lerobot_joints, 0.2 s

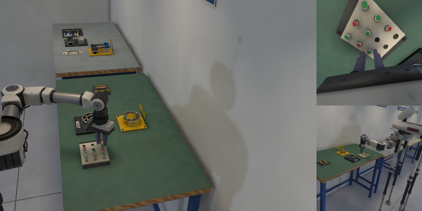R joints -95 91 88 120 89 91 105, 585 245 46, 0 0 -100, -77 64 0, 23. Torso joints 656. Base. Camera 445 -876 955, 29 80 -53, 95 -30 6
{"j1.pos": -95.3, "j2.pos": 90.7, "j3.pos": 88.4, "j4.pos": 119.8, "j5.pos": 88.7, "j6.pos": 90.9, "j7.pos": 105.4, "grip.pos": 21, "t1.pos": 655.7, "forward.pos": 0.0, "left.pos": 0.0, "turn_left.pos": 0.0}

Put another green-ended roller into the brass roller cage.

{"j1.pos": -95.2, "j2.pos": 90.3, "j3.pos": 89.2, "j4.pos": 119.8, "j5.pos": 89.5, "j6.pos": 90.4, "j7.pos": 105.3, "grip.pos": 21, "t1.pos": 655.7, "forward.pos": -0.2, "left.pos": 0.1, "turn_left.pos": 0.0}
